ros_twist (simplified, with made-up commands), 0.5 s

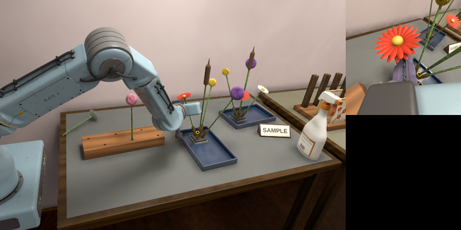R 717 167 142, 67 70 -25, 73 -57 37, 5. Base. Camera 330 -659 628, 32 80 -50, 94 -33 7

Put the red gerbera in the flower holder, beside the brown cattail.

twist: {linear: {x: 0.014, y: -0.012, z: -0.048}, angular: {x: 0.00, y: 0.00, z: 0.00}}
gripper: {position: 0.006}
cmd_vel: {linear: {x: 0.000, y: 0.000}, angular: {z: 0.000}}
